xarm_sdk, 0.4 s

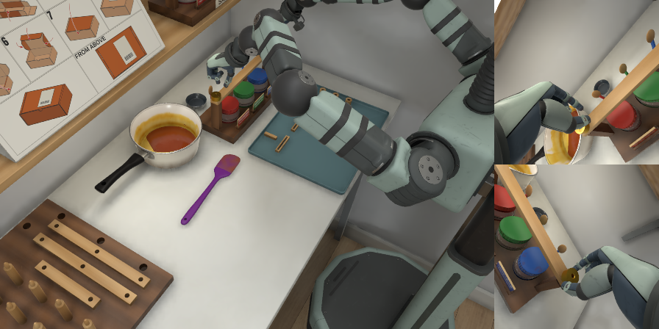R 686 -75 151, -1 0 -100, 90 43 -1, 12, tips 13 23 104, 13 57 105, 6 38 53, -8 36 47. L 644 179 173, 0 0 -100, -98 -18 0, 5, tips 13 -27 105, 13 -52 106, 5 -37 62, -8 -34 56. Base. Camera -48 888 971, 42 -50 -76, -74 -67 3
right.set_servo_cartesian([685.5, -75.0, 150.9, -179.7, -0.3, 115.7])
right.set_gripper_position(124)
right.move_thumb(13.3, 23.2, 104.3)
right.move_index(13.1, 57.2, 105.0)
right.move_middle(5.5, 37.9, 52.9)
right.move_ring(-8.4, 35.8, 47.3)
left.set_servo_cartesian([644.3, 178.7, 172.6, -179.8, 0.1, -79.5])
left.set_gripper_position(53)
left.move_thumb(12.7, -26.7, 104.6)
left.move_index(12.9, -51.7, 105.8)
left.move_middle(4.8, -37.0, 62.0)
left.move_ring(-8.4, -33.8, 56.0)
base.move(0.0, 0.0, 0.0)

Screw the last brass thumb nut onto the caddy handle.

right.set_servo_cartesian([685.1, -74.0, 150.1, -179.5, -0.4, 115.7])
right.set_gripper_position(0)
right.move_thumb(13.8, 31.4, 102.3)
right.move_index(14.0, 46.4, 102.8)
right.move_middle(5.5, 37.9, 52.8)
left.set_servo_cartesian([644.5, 178.7, 172.3, -179.8, 0.1, -79.5])
left.set_gripper_position(50)
left.move_thumb(12.8, -26.9, 105.1)
left.move_index(12.8, -51.6, 105.8)
left.move_middle(4.7, -37.1, 62.1)
left.move_ring(-8.4, -34.6, 55.5)
